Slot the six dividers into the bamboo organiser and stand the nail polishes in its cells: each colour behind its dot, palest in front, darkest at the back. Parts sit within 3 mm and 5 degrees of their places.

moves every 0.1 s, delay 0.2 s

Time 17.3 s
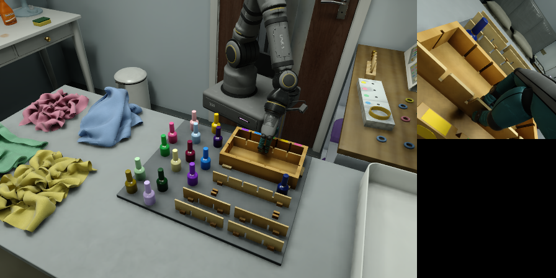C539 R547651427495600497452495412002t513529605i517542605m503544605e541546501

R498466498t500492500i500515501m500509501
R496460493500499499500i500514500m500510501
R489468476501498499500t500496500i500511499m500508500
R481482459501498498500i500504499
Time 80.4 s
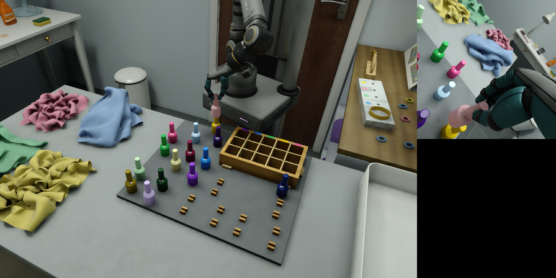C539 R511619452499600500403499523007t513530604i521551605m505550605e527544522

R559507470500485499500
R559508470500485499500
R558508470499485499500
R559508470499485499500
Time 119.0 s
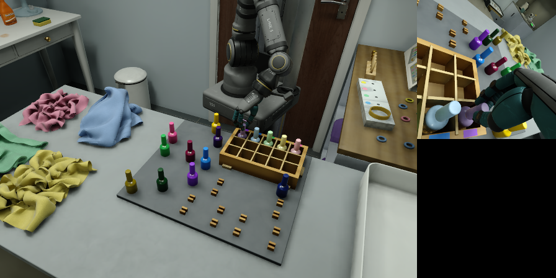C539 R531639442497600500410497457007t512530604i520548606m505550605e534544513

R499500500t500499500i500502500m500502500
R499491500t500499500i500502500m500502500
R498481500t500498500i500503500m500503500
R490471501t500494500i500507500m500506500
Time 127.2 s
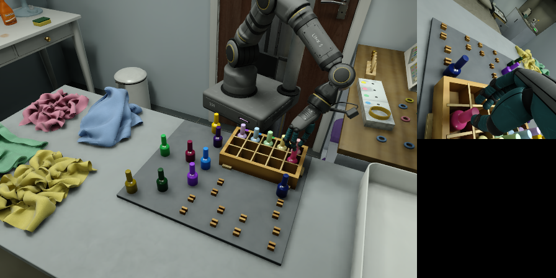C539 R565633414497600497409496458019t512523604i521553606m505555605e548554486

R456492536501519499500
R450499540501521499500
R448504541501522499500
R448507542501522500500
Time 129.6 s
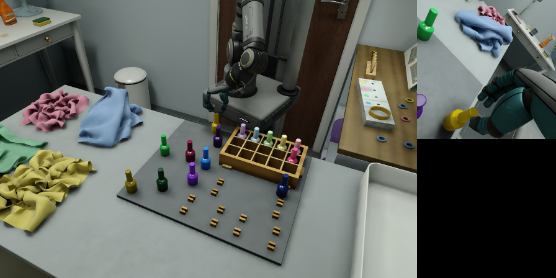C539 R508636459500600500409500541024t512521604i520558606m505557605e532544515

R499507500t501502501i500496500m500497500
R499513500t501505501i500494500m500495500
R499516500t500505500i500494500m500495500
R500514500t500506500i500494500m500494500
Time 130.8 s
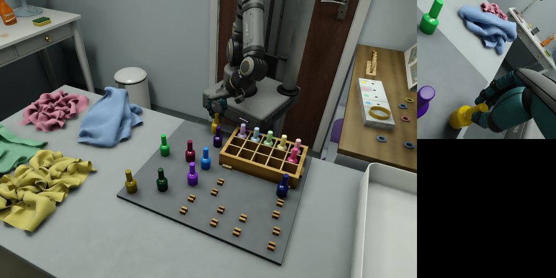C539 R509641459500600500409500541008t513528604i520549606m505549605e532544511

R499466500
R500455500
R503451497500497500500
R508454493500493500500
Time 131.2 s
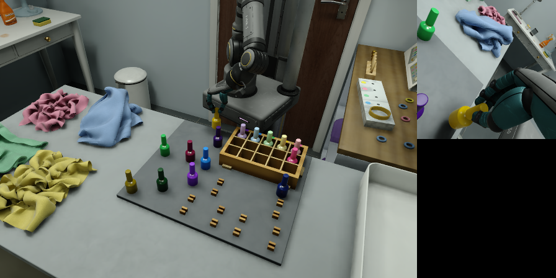C539 R509634459500600500409500541007t513528604i520548605m505549605e532544515

R519465482500487500500
R530475472500483500500
R539485464500480500500
R542490461500478500500
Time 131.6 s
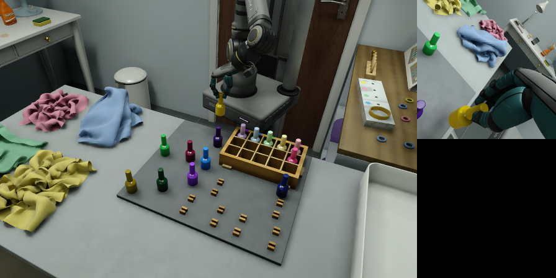C539 R513619455500600499405500532007t512529604i520548605m505549605e531544523

R543495460500478500500
R543498460500477500500
R543501460500478499500
R543504460500478499500
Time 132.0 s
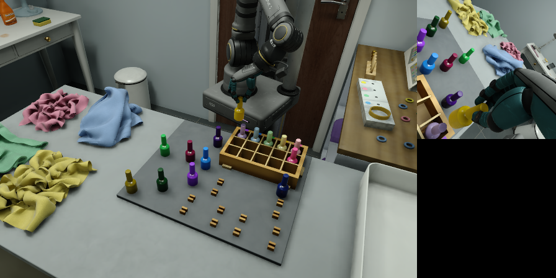C539 R528616442500600500400500507007t512529604i520548605m505549605e533544516

R543507461499478499500
R543511461499478500500
R539515464499478500500
R535520468499480500500
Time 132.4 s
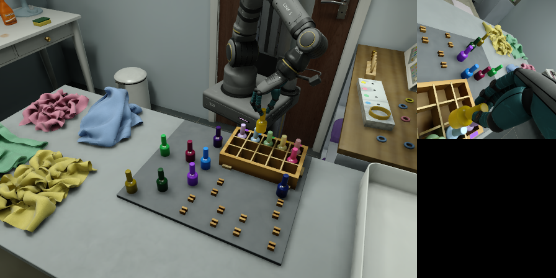C539 R544617429500600500402500480007t512529604i520548605m505549605e537545505

R523524478499485499500
R512523488499491499500
R502516496
hold
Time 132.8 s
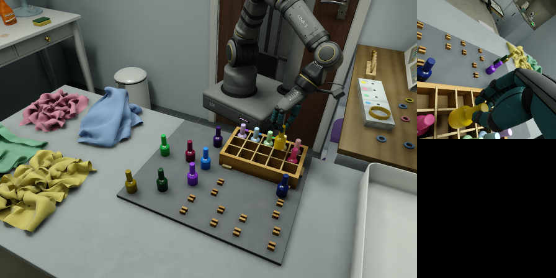C539 R555624419500600500409500459007t512529604i520548605m505549605e541548495

R498502501500499500500
hold
hold
R499505500501500500500e505501499
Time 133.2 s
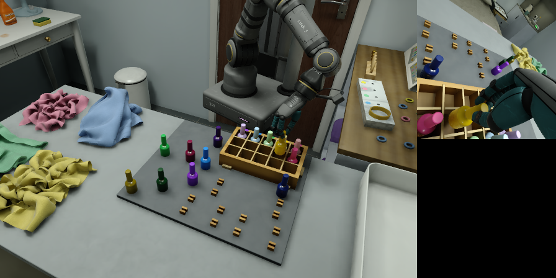C539 R556627418500600500410500457007t512529604i520548605m505549605e542549494

R499511500
R499522500502500500500
R498529500
R498529500
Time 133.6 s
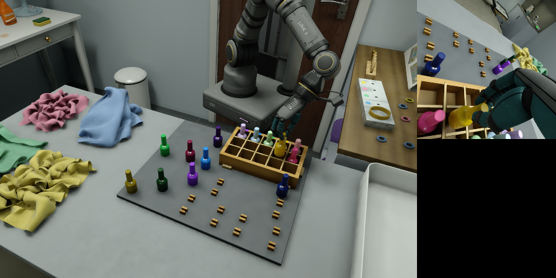C539 R556630418500600501410500457007t512529604i520548605m505549605e543549494

R499522501
R499511501
R499504501
hold
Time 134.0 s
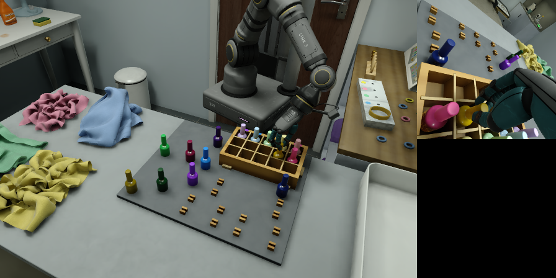C539 R556639418499600502410500457007t512529604i520548605m505549605e545551490

hold
R499501500t501507498i499497499m500497499
Rt500501500i500500501m500499500
Rt500499500i500501500m500501500
R498500500t500498500i500501500m500502500
R499492500t500498500i500502499m500503500
R498482500t500498500i500503500m500503500
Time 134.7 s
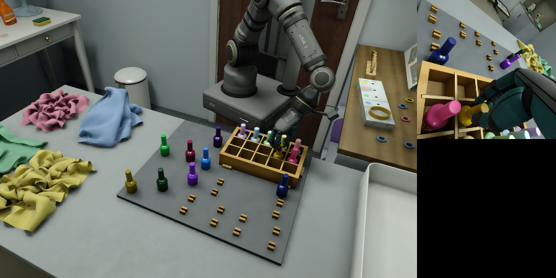C539 R556640418499600502410500457010t512527605i520549606m505550605e545551489

R494471501499499500500t500494500i500508500m500506500
R486468502t500496500
R469474505500496500500
R452483507500495500500
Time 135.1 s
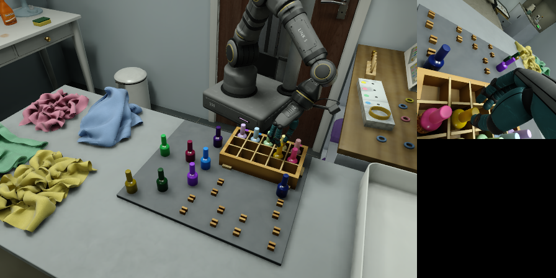C539 R555633418499600501410500456019t512523605i520554605m505555605e544550491

R439492508500493500500m501501500
R434497509500493500500
R433501509500493500500
R433504510500493500500
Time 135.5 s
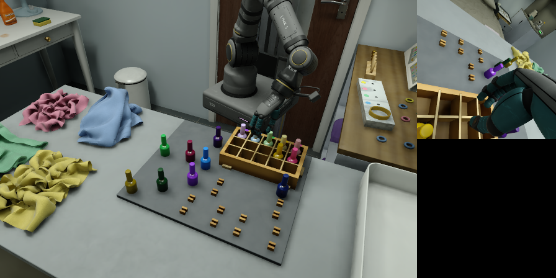C539 R539628420500600501413500451023t512521605i520557605m505557605e538546500

R434506510500493500500
R433506510499492500500
R433507509499492500500
R433507509499493500500
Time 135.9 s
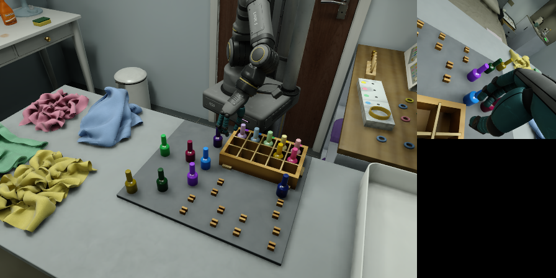C539 R516629423500600501418500443024t512521605i520558605m506558605e533544508

R434508509500493500500
R434509509500493500500
R435509509499493500500t501500500
R437509509499493500500
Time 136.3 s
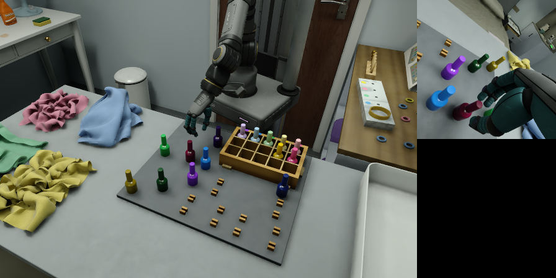C539 R493632426500600501423501436024t512521605i520558605m506558605e530544509

R446507508499494500500
R457506506499495501500
R473503504
hold
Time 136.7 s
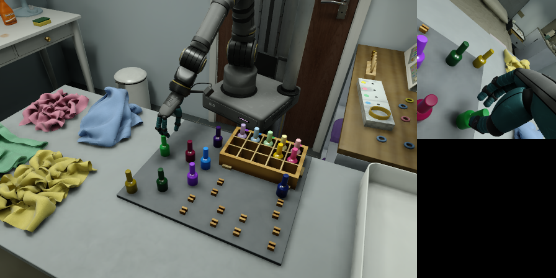C539 R472635428501600500429501430024t513521605i520558605m506558605e526545504

hold
hold
hold
hold
hold
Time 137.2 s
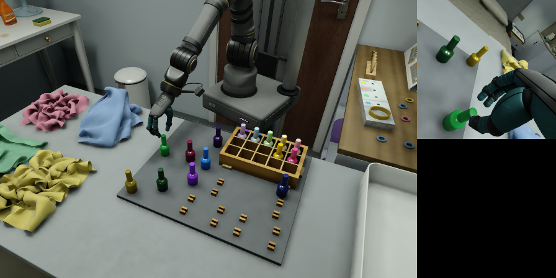C539 R467636429500600499430499429024t513521605i520558605m506558605e523546502

R500500500
R501501501
hold
R500500500
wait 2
R499507500t500503500i500497500m500497500
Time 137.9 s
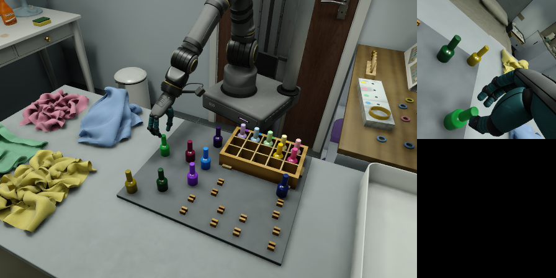C539 R468636429500600499430499429024t513521605i520558605m506558605e523546502

R499514500t500505500i500495500m500494500
R499517500501500500500i500495500
R499514500t500505500i500495500m500494500
R500508500t500504500i500494500m500494500
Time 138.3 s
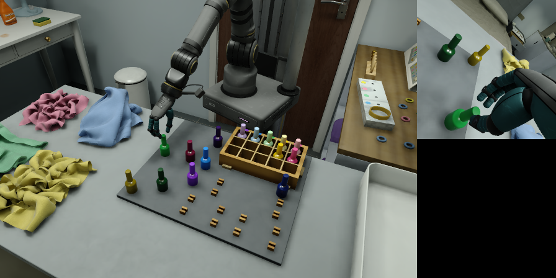C539 R467638429500600499430500429019t513523605i520555605m506555606e523546501

Rt500504500i500494500m500494500
Rt500499500i499494500m500499500
Rt500503499i499498499m499498499
Rt500508498i499497499m499496498
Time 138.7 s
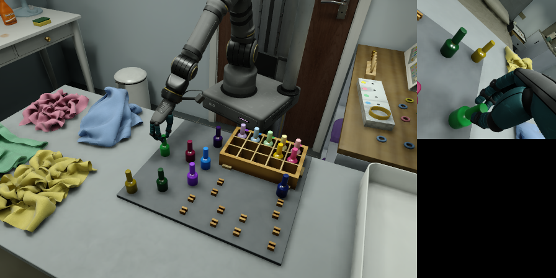C539 R467641429500600500430500429010t513527605i521549606m506549606e522547499

R499500501t501514496i499496498m499494497
R499491501t501512496
R499480500t501511497
R499462500t501510497
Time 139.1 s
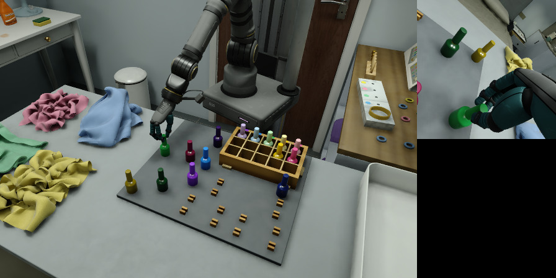C539 R468641429500600500430500429008t513527605i520548606m505549606e522547499

R500451500
R505449500
R513456499
R530470497
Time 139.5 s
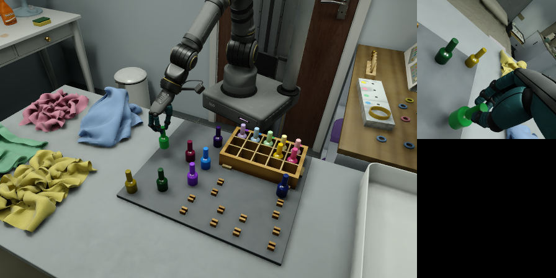C539 R467631429500600500430500429008t513528605i520548606m505548605e524545505

R547482495
R560494494
R565500493
R566505493t500511497i499494498
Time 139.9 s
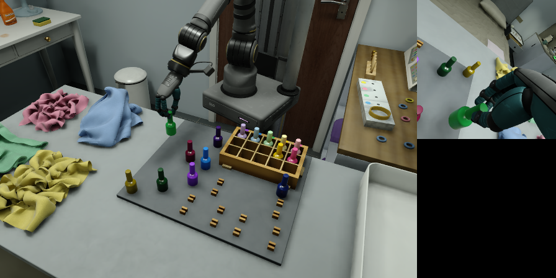C539 R476619428500600500430500429008t513528605i520548606m505548605e529544513

R567507493t500513496m500494498
R567509494t500514495i498493497m500493497
R566509494
R566510494
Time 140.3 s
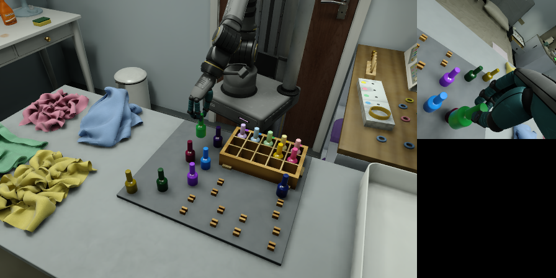C539 R500620426499600500430500429008t513528605i521548606m505549605e533543518

R566511494
R565512494
R562511494
R553510495
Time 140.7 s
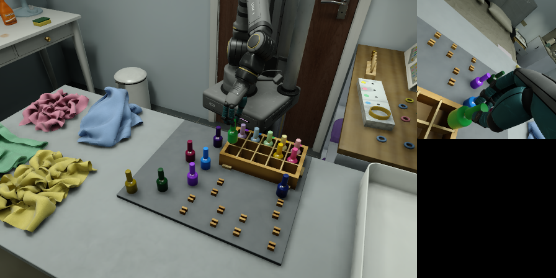C539 R523623425499600500430500429007t513528604i520548605m505549606e534544516

R541508496
R524505498
R511502499
Rt500509497i499495498m500494497
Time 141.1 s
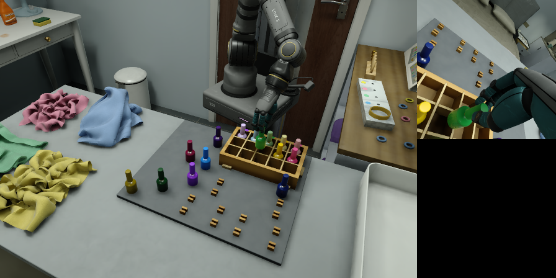C539 R543627423499600500430500429007t513528604i520548605m505549606e535544509

R499499500
hold
R498500499m500495498
R499504499500500501500
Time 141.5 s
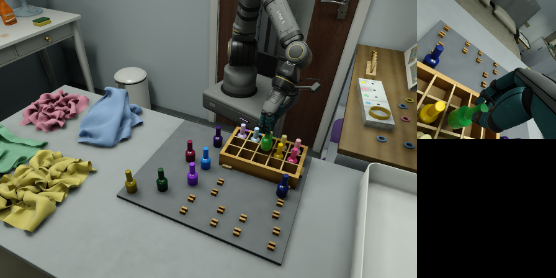C539 R546628423500600500430500429008t512528604i520548605m505548605e535544508

R499509498501500502500
R499520499
R499529499501500501500
R499529500
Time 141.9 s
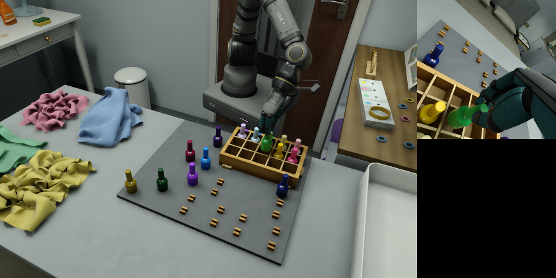C539 R546629423499600500430499429008t512528604i520548605m506549606e535545506

R499522500
R499511500
hold
hold
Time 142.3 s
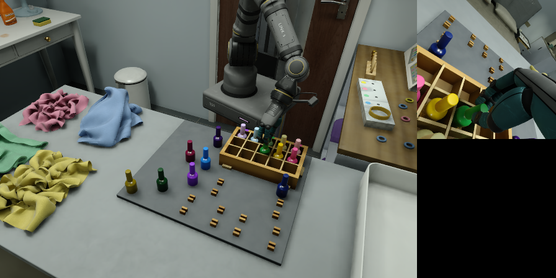C539 R546638422497600501430499429008t512528604i520548605m506549606e535546500

hold
hold
hold
R498499500
hold
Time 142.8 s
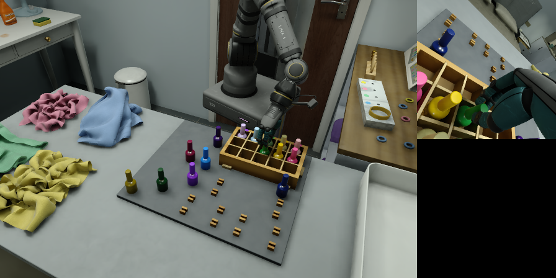C539 R546639422498600501430499429008t512528604i520548605m506549606e535546499

hold
hold
R499500500t500508498i500497499m500496498
Rt500503500i500499500m500499500
Rt500499500i500501500m500501500
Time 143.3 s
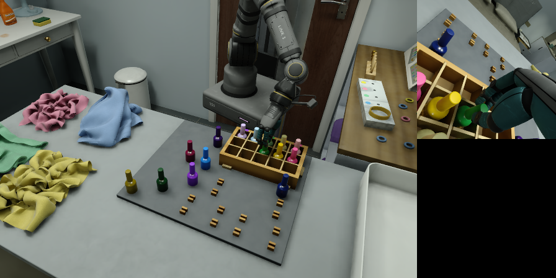C539 R545639422498600501430499429008t512528604i520548605m506549606e535546500

R499499500t500499500m500501500
R498491501t500498500i500502500m500502500
R497480500t500498500i500503500m500503500
R490471499t500494500i500507500m500508500
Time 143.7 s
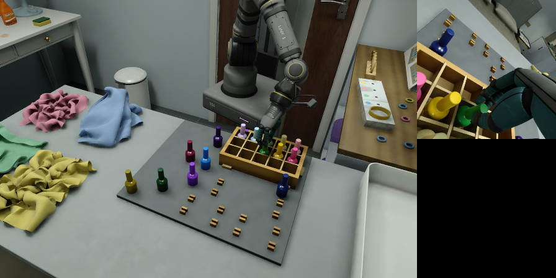C539 R545639422498600501430499429011t512526605i520549605m506550606e535546499

R480469497t500495500i500507500
R462478494t500497500
R445490492500500499500m500501499
R435502491
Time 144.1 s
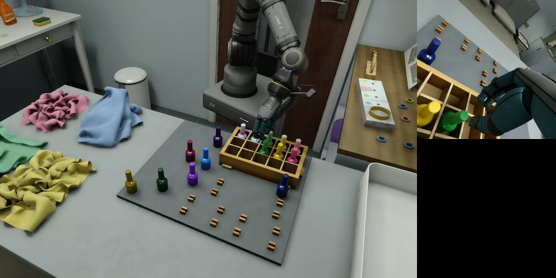C539 R541630422498600501430499429023t512521605i520556605m506557606e535545505

R431509491499500499500
R433512490499500499500
R435514491499500499500
R445514492499500499500
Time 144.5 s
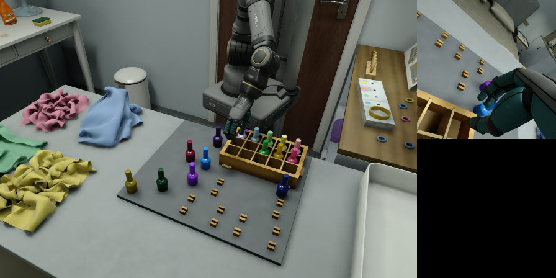C539 R520630418499600501430500429024t512521605i520557605m506557605e532544507

R456512495
R474507497
R487502498
hold
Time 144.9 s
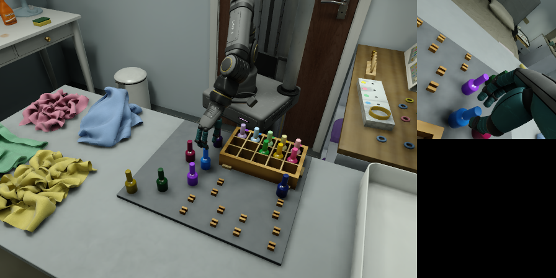C539 R502635415500600500430501429024t512521605i520557605m506557605e528546501

hold
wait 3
R500500501
R501500501
hold
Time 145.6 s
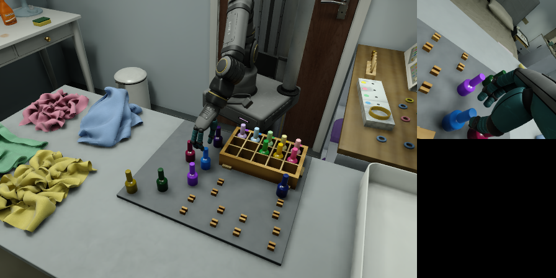C539 R500635415500600500430500429024t512521605i520557605m506557605e527546500

R500500500
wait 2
R500507500t500507500i500495500m500496500
R500514500
R500517500i500495500m500496500
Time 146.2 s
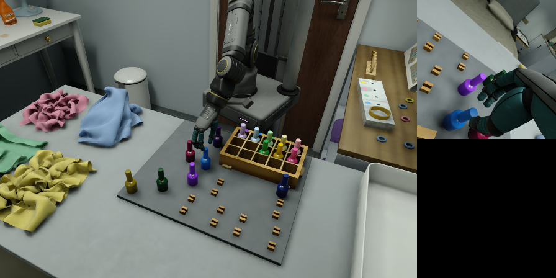C539 R500636415500600500430500429024t512521605i520557605m506557605e527546500

R499514500t500506500i500495500m500495500
R499508500t500506500i500495500
R499504500t500506500i500495500m500495500
Rt501504499i499499500m500499500
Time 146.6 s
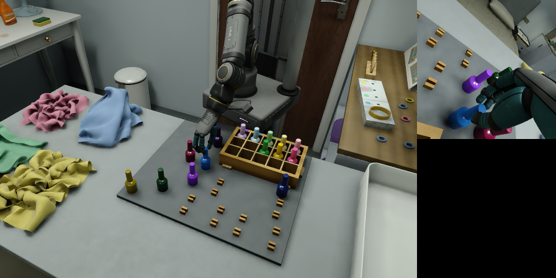C539 R500640415500600500430500429012t512528605i520552605m506553605e527547498

Rt501509497i499497499m499497499
Rt502515494i499495497m499495497
R499500500t502516494i499493497
R499492501m500494497
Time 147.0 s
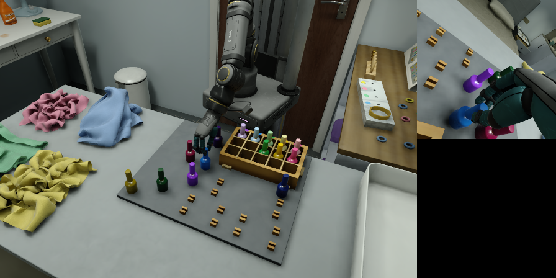C539 R500641415500600500430500429009t512529605i520550606m506551605e526547497

R499482501t502513495
R500468501t501509497i499495499m500495498
R504460502
R519462506
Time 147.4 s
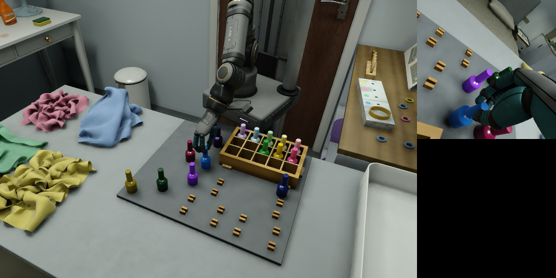C539 R500639415500600500430500429007t512531604i521550605m505551605e527547499

R535471512m500496498
R549484517
R556494519t501511497i498494498m500495498
R558501520t501512496m500494498
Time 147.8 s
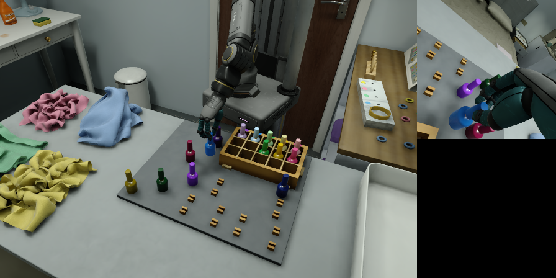C539 R506627417500600500430500429008t513530604i521550606m505551605e530544507

R556505519t501513495i498493497
R547506516
R536506513
R521504508
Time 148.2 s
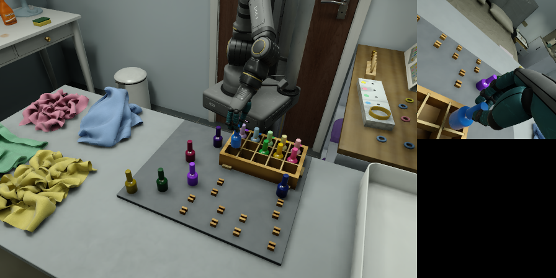C539 R526626424500600500430500429008t512530605i520550606m506551605e534544514

Rt501509497i499495498m500495498
hold
hold
hold
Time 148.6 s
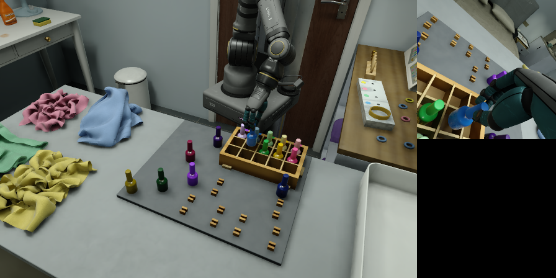C539 R535627427500600500430500429008t512530604i520550605m506551605e535544515

hold
hold
R499499499
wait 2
R498500500
hold
